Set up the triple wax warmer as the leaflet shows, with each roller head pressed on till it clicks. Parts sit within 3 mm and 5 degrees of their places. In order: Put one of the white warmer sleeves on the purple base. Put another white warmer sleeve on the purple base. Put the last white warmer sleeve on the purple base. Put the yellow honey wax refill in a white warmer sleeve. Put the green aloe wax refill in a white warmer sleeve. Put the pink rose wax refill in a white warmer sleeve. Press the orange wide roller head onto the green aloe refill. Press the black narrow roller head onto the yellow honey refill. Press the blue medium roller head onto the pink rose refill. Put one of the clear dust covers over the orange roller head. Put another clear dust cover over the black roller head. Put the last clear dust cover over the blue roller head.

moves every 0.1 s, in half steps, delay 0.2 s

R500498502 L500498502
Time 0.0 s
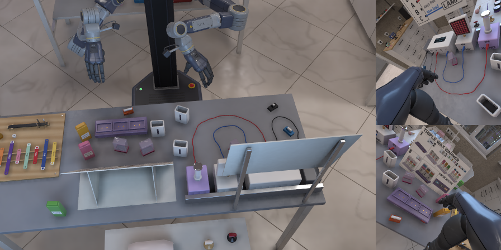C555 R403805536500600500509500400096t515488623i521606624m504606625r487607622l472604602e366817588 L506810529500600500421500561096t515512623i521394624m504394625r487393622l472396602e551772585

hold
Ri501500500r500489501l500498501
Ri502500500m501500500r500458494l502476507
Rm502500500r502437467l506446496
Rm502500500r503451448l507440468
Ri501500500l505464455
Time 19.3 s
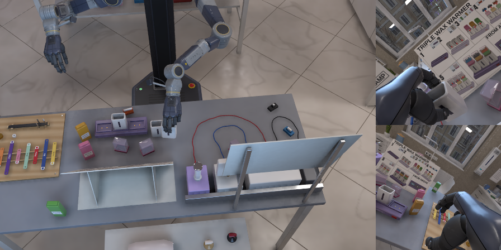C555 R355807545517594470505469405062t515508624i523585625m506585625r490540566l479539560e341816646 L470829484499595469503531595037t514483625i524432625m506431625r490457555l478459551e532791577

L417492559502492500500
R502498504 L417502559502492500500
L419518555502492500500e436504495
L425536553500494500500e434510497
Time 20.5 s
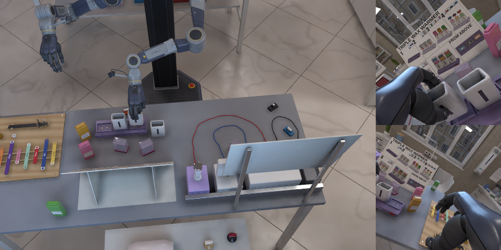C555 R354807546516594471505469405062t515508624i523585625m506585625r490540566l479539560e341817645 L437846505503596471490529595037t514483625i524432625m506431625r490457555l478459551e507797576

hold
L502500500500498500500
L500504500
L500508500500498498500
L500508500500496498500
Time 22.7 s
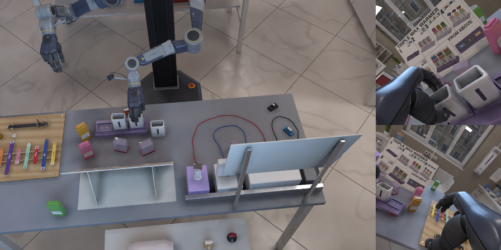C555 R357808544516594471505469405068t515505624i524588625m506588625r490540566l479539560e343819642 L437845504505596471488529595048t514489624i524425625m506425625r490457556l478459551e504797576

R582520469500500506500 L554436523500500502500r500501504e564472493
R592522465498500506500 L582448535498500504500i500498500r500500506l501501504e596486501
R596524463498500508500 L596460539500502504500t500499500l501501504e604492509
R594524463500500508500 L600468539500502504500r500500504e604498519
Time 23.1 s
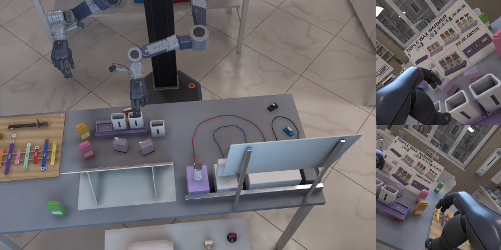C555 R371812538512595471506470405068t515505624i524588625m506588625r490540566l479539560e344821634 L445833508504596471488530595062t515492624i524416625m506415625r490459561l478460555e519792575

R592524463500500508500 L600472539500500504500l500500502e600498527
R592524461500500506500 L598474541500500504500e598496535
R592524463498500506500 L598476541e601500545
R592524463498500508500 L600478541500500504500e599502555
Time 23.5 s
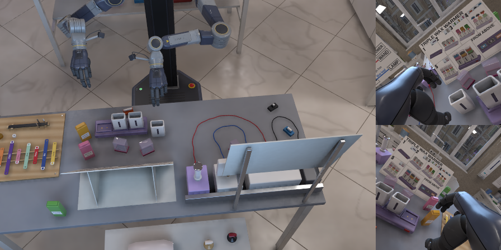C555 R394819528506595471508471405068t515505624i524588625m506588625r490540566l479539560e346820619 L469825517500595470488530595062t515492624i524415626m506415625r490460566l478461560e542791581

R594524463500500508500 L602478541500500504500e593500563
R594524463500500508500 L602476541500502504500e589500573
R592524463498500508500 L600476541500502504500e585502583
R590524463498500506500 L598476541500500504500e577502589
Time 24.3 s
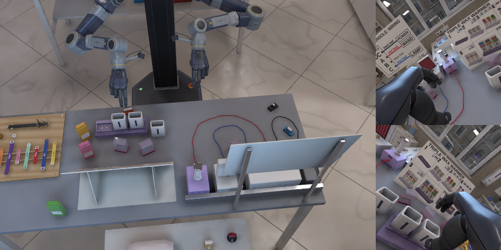C555 R431830512496595470511471405068t515505624i524588625m506588625r490540566l479539560e368817586 L511816534495595469487531594062t515492624i524415626m506415625r490460566l478461560e579791617

R588530463498500506500 L598478541500502504500e529506616
R584532463498500506500 L596478539500502504500e517508610
R576534467498500506500 L588478535e507506592
R560536473498500504500 L576480531500500502500e503504578
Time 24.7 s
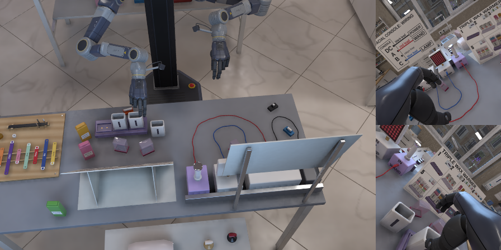C555 R451837503491595470512471405068t515505624i524588625m506588625r490540566l479539560e385814576 L533811542492594468487530594062t515492624i524415626m506415625r490460566l478461560e585793643

R534532484500500502500 L554486523500500502500e501504556
R512526494 L532490516500500502500e498502530
R500514500 L514494508
R496504502
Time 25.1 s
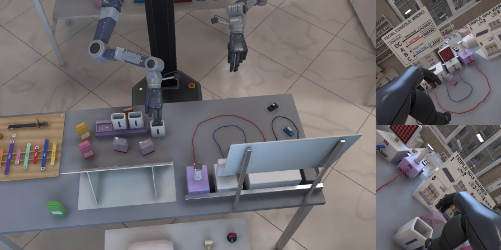C555 R463844498487595470513472405068t515505624i524588625m506588625r490540566l479539560e395814573 L548808548490594468487531594062t515492624i524415626m506415625r490460566l478461560e585793656

hold
hold
hold
hold
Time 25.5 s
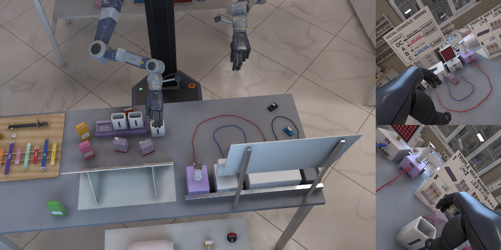C555 R463845498488595470513471405068t515505624i524588625m506588625r490540566l479539560e394814573 L549807549489594468487530594062t515492624i524415626m506415625r490460566l478461560e585794656

R496498502 L494498502
R494498502
R494500502
L496498502
hold
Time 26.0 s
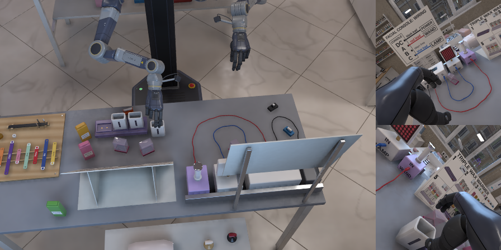C555 R462845498488595470513471405068t515505624i524588625m506588625r490540566l479539560e394814573 L549807549489594468486530594062t515492624i524415626m506415625r490460566l478461560e585793656

hold
R498506500t500505500i500495500m500495500
R498516500498500500500
R498530502t500505500i500495500m500495500
R498538502t500504500i500495500m500495500
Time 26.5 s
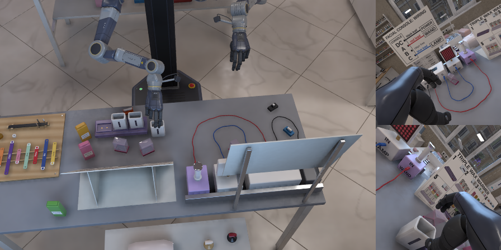C555 R462847498488594469513471405060t515509624i523584625m506584625r490540566l479539560e394815574 L549807549489594468487530594062t515492624i524415626m506415625r490460566l478461560e585793656

R496540500t500504500i500495500m500495500
R498538500t500504500i500495500m500495500
R498530502t500504500i500495500m500495500
R498520502t500504500i500495500m500495500
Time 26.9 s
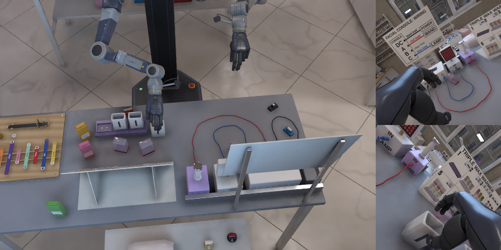C555 R462856497488594469513471405050t515513624i523578625m506578626r490540566l479539560e395819576 L549807549490594468487530594062t515492624i524415626m506415625r490460566l478461560e585793656

R498510502t500499500i500495500m500495500
Ri500495500m500495500
Ri500495500m500495500
Ri500495500m500495500
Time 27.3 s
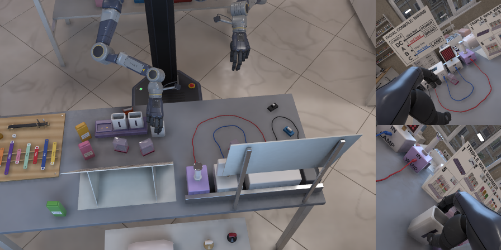C555 R462859498488594469513471405043t515515624i523573625m506573625r490540566l479539560e395820577 L549807549490594468487530594062t515492624i524415626m506415625r490460566l478461560e585793656

Ri500495500m500494500
Rt500503500i500499500m500499500
Rt501511499i500498499m500498498r500500499l500500499
Rt501517497i499495498m500495497r500500497l500500497
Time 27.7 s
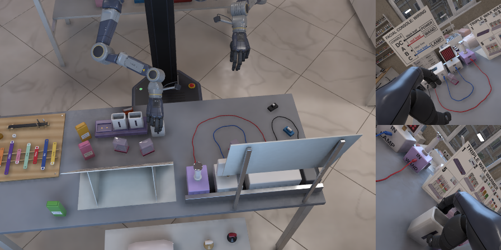C555 R462859497488594469513471405040t515512624i524567626m506567626r490540566l479539560e395820577 L549807549489594468487530594062t515492624i524415626m506415625r490460566l478461560e585793656

Rt501520497i499492498m500492497l501500497
Rt501517497r500500497
Rt501518497i499490498m500490497r500500497l501501498
Rr500500497l500500498
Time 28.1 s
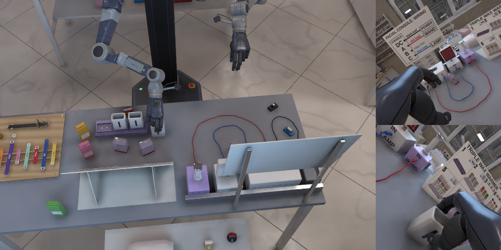C555 R462859498488594469513471405037t515516624i524568625m506568625r490540562l479539557e395820577 L549807549489594468487530594062t515492624i524415626m506415625r490460566l478461560e585793656

R498496502r500500497l500500498
R498482502m499491497r500500497l500500498
R498464502
R496438504t501519497i499492498r500501498l500501498e494472484
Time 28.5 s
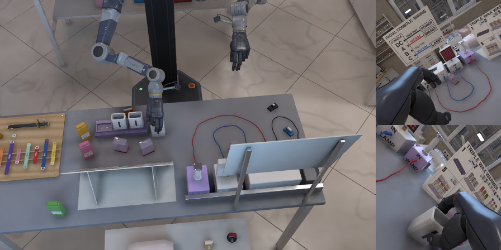C555 R462857497488594469513471405037t515516624i524567625m506567625r490540559l479540554e395820576 L549807549489594468487530594062t515492624i524415626m506415625r490460566l478461560e585793656

R492416504e492462480
R488400506e490458480
R482394510r499501499l500501499e488458482
R472394516e482460486
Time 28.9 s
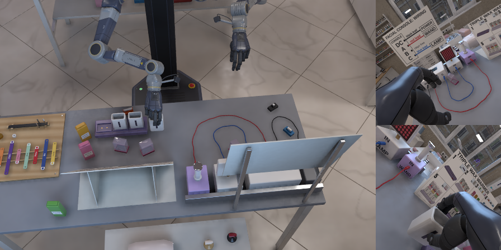C555 R461841498488594469513471405037t515516624i524567625m506567625r491541557l479541552e393813573 L549807549489594468487530594062t515492624i524415626m506415625r490460566l478461560e585793656

R460400522e472462492
R444414533502500500500r500501499l500500499
R426430541
R413450545
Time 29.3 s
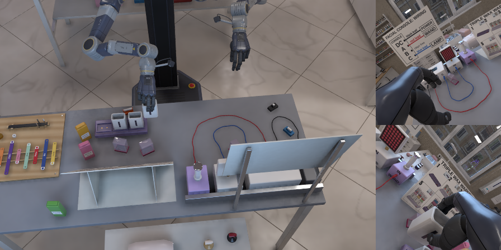C555 R451818504488594469513471405037t515516624i524567625m506567625r490542556l478542551e386805572 L549807549489594468487530594062t515492624i524415626m506415625r490460566l478461560e585793656

R405466543e424502535
R398474531e424502541
R394474517502500502500e429502545
R396472497e439500543
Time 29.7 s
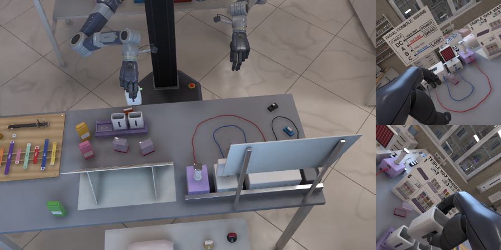C555 R433811511488594469513471405037t515516624i524567625m506567625r490542556l478542551e370805579 L549807549489594468487530594062t515492624i524415626m506415625r490460566l478461560e585794656

R398474479502498500500e450498539
R404494467e462506536
R414520461e472518534
R434558467e484536536
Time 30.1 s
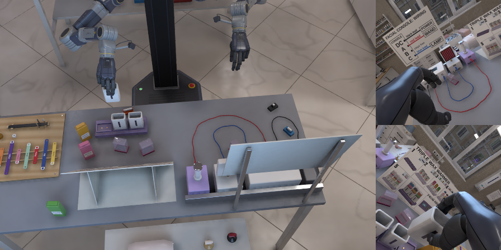C555 R410807507488595470515472405037t515516624i524567625m506567625r490542556l478542551e358806588 L548807549490594468487530594062t515492624i524415626m506415625r490460566l478461560e585793656

R456586479e492550540
R474600488e502558540
R484604494e508558538
R492598498500500500500e512552534
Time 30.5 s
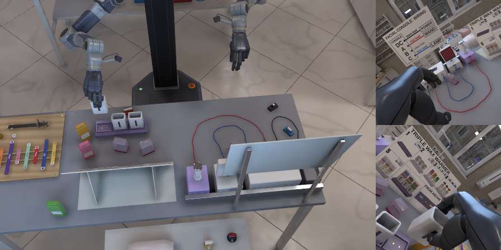C555 R399827501488595471514472405037t515516624i524567625m506567625r490542556l478542551e356816596 L548807549490594468487530594062t515492624i524415626m506415625r490460566l478461560e585793656

R496584502e512542528
R498560502
R498538502m500492498r500501500
R500518502
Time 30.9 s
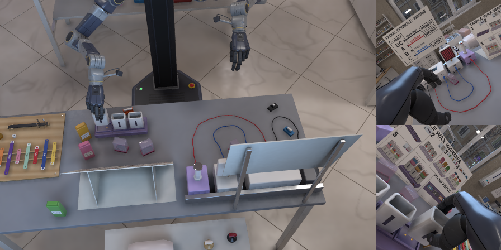C555 R398843500488595471514473405037t515516624i524567625m506567625r490542556l478542551e359825603 L548807549490594468487530594062t515492624i524415626m506415625r490460566l478461560e585794656

hold
hold
hold
hold
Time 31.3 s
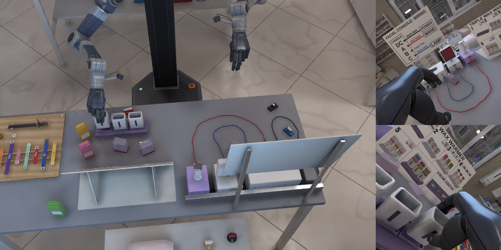C555 R398846500488595471514472405037t515516624i524567625m506567625r490543556l478542551e359827604 L548807549490594468487530594062t515492624i524415626m506415625r490460566l478461560e585794656

hold
hold
R500496504
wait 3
R500500500
R500504500
R500504500
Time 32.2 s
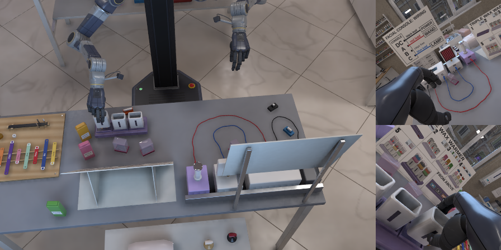C555 R398846500488595471514473405037t515516624i524567625m506567626r490543556l478542551e359827604 L548807549490594468487530594062t515492624i524415626m506415625r490460566l478461560e585794656

R498504500500502500500
R500506500
R500506502
R500506502
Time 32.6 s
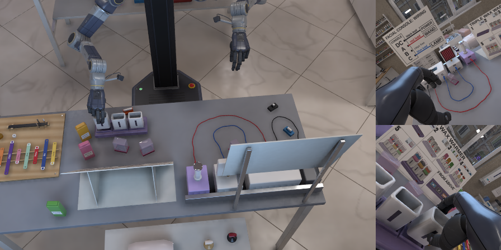C555 R398847500488595471514473405037t515516624i524567625m506567626r490543556l478542551e360827604 L548807549490594468487530594062t515492624i524415626m506415625r490460566l478461560e585794656

R498506502
R500508502
R500510502
R500510502
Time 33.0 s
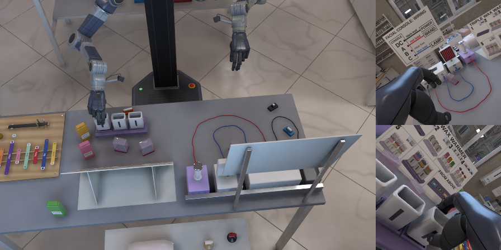C555 R398849500488595471514473405037t515516624i524567625m506567626r490543556l478542551e361828604 L548807549490594468487530594062t515492624i524415626m506415625r490460566l478461560e585794656

R498508502
R498506502
hold
hold
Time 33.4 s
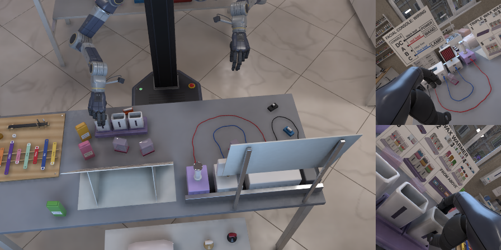C555 R398851500488595471514473405037t515516624i524567625m506567626r490543556l478542551e361829605 L548807549490594468487530594062t515492624i524415626m506415625r490460566l478461560e585794656

Rt500514498i499494498m500494498
R500496502t500505500i500498500m500498500
R500488502t500499500i500501500m500501500
R500480502t500498500i500502500m500502500
R500474502t500497500i500503500m500503500
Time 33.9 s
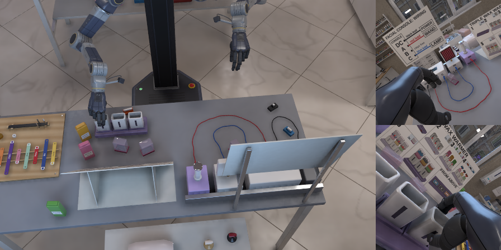C555 R398851500488595471514473405039t515514625i524568626m507568626r490543556l478542551e361829605 L548807549490594468487530594062t515492624i524415626m506415625r490460566l478461560e585794656

R498468502t500496500i500504500m500504500
R496452502500498500500t500491500i500515500m500515500r500498503l500499504e486470484
R494438500500492500500t500494500i500514500r500497504l500499503
R480442494500480500500t500499500m500510499r500500505l501498506
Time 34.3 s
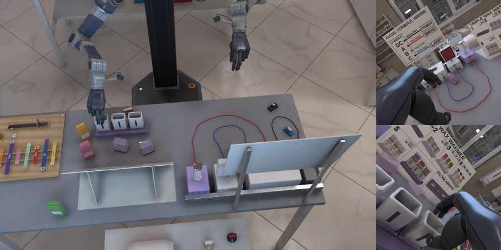C555 R398841500488595471515473405057t515507625i524579626m507579626r490542558l478541553e359825603 L548807549490594468487530594062t515492624i524415626m506415625r490460566l478461560e585793656

R464454486500470500500r500499504l501500503
R450468481500468500500r500500502l500500503
R442480479500466498500t500501500r500500502l500500502
R440488477498466498500r500500502
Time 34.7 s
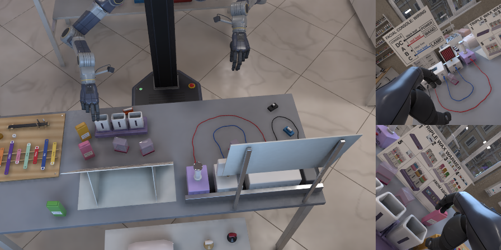C555 R390833496494595469535473410062t515508625i524585625m507585625r490541562l478540557e353817602 L548807549490594468487530594062t515492624i524415626m506415625r490460566l478461560e585793656

R442496477498468498500r500500502
R452506481498470498500r500500502l501500501
R462514484498474500500r500500502
R478522492498482500500l500499501
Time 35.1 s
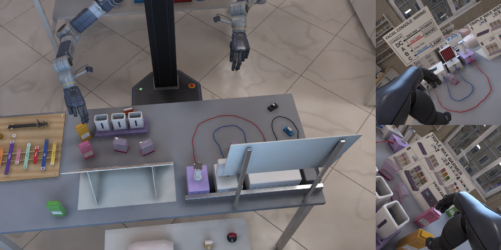C555 R378833491503595468555472421062t515508625i524585625m507585625r490541565l479540559e351813600 L548807549490594468487530594062t515492624i524415626m506415625r490460566l478461560e585793656

R494522498498490500500
R500514502
hold
R500498502500500500500
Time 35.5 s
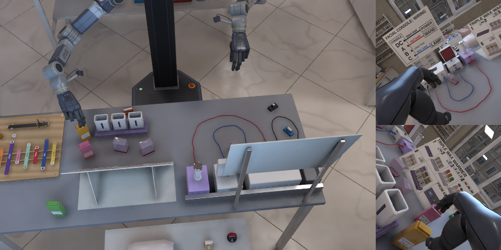C555 R377837490505594468560471426062t515508625i524585625m507585625r490541566l478539560e353814599 L548807549490594468487530594062t515492624i524415626m506415625r490460566l478461560e585793656

hold
hold
R500508502t500503500i500496500m500496500
R498516502t500504500i500495500m500495500
R500528502t500504500i500495500m500495500e502506502
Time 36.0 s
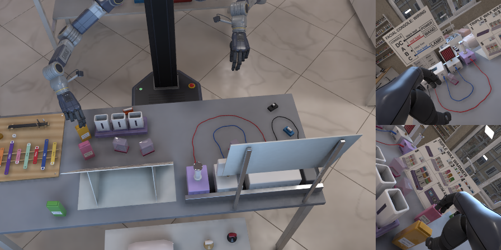C555 R377838490505594468560471425059t515509625i524583626m507583625r490541566l478539560e353814599 L548807549490594468487530594062t515492624i524415626m506415625r490460566l478461560e585793656

R500536502t500504500i500495500m500495500
R500540502t500504500i500495500m500495500
R500536502t500504500i500495500m500495500
R500528502t500504500i500495500m500495500
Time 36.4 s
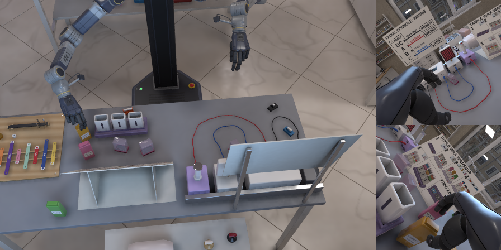C555 R377846490505594468560471425047t515514625i524576626m507577625r490541566l478539560e354817600 L548807549490594468487530594062t515492624i524415626m506415625r490460566l478461560e585793656

R500518502t500504500i500495500m500495500
R500508502t500505500i500495500m500495500
R500502502t500505500i500494500m500495500
Rt500505500i500494500m500495500
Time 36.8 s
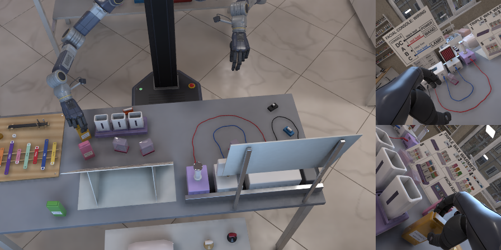C555 R377850490505594468560471426037t515519625i524571626m507571625r490541566l478539560e356819600 L548807549490594468487530594062t515492624i524415626m506415625r490460566l478461560e585793656

Rt500505500i500494500m500495500
Rt500505500i500494500m500495500
Rt500506500i500494500m500495500
Rt500500499i500499500m500495500
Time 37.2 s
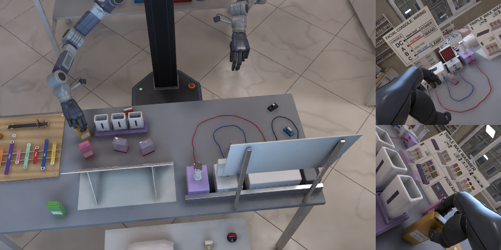C555 R377850490505594468560471425025t515524625i524563626m507564625r490541566l478539560e356819600 L548807549490594468487530594062t515492624i524415626m506415625r490460566l478461560e585793656

Rt500506499i499496499m500499500
Rt501513497i499494498m499497498r500500498l501501498
Rt501520495i499491497m499494497r500500497
Rt502520495i499490497m499492497l501501497
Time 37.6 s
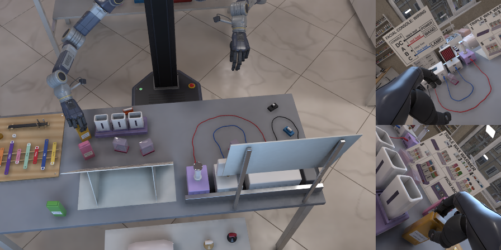C555 R377850490505594468560471425023t515525625i524562626m506563625r490541565l479539559e356819600 L548807549490594468487530594062t515492624i524415626m506415625r490460566l478461560e585793656

Ri498490497m500492497r500500497
R500496502r500500497l500500498
R500482502r500500497l500500498
R500464502500502500500r500500497l500500498
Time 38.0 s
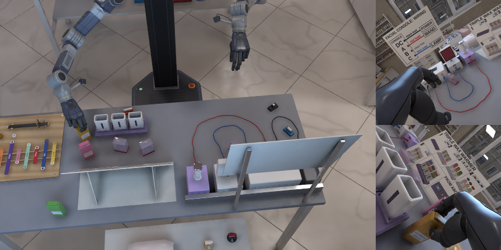C555 R377849490505595468560471425022t515525625i523562626m506563625r490541561l479540556e356819600 L548807549490594468487530594062t515492624i524415626m506415625r490460566l478461560e585793656

R502438502500508500500
R506414504500514500500r500501497l500501498e478464498
R514400508502520502500e474452496
R522394510502524502500e478448490
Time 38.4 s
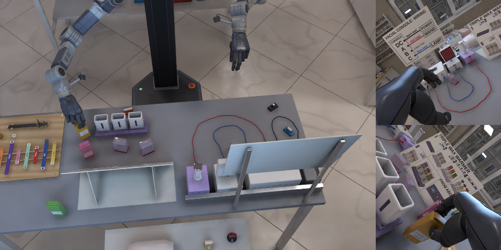C555 R377837490503595468556471422022t515525625i523562626m506563625r490541559l479540553e352814600 L548807548490594468487530594062t515492624i524415626m506415625r490460566l478461560e585793656

R538398512502524500500r499501498l500501498e484446486
R554408517502524500500
R576432525502524500500
R592456529502524500500
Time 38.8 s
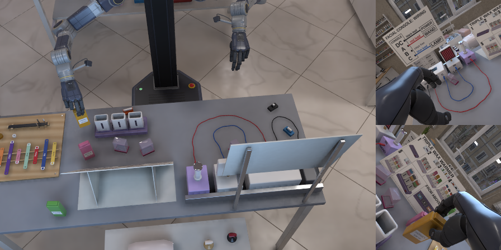C555 R385816492496595469541473413022t515525625i523562626m506563625r490542556l478542551e349803598 L548807549490594468487530594062t515492624i524415626m506415625r490460566l478461560e585793656

R600480533502524500500
R602500533502524500500e530486460
R594514531502522500500e536490458
R578522525502520500500e538498462
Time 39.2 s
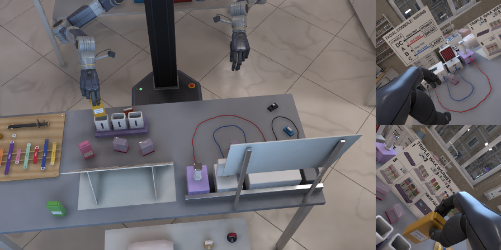C555 R409811500490595472523475406022t515525625i523562626m506563625r490542556l478542551e353798590 L548807549490594468487530594062t515492624i524415626m506415625r490460566l478461560e585793656

R548526517502512500500
R520526510502506500500
R504516504
hold
